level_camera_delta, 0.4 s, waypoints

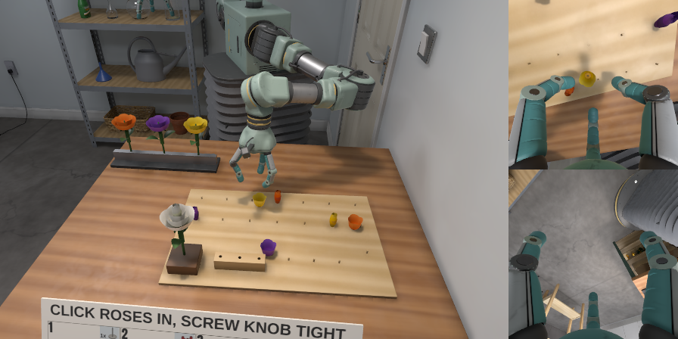R -443 328 1654, 0 100 0, 34 0 -94, 142, tips 0 -82 147, 71 41 147, -71 41 147. L 3 562 752, -5 99 -9, -98 -6 -18, 63, tips 0 40 146, 34 -20 146, -34 -20 147. Base. Camera 672, 0 58 81, 100 0 0

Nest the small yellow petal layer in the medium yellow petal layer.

R500500500 L510528492500501500501t500500500i500500500m499499500 B500500500
